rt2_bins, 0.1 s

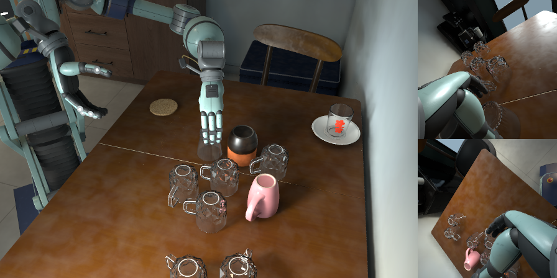R 556 150 306, 70 68 -23, 8 -39 -92, 82, tips 15 -2 124, 21 95 126, 4 96 125, -13 96 122. L 541 419 95, 1 0 -100, -90 44 -1, 86, tips 15 4 124, 21 -98 125, 4 -98 126, -13 -98 122. Camera 1248 49 731, -68 36 -65, 47 88 -1

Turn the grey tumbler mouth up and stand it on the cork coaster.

0 128 128 128 128 128 128 36 128 128 128 128 128 128 128 128 128 128 128 128 128 128 126 128 128 128 47 128 126 128 128 130 128 128 130 128 128 130 128
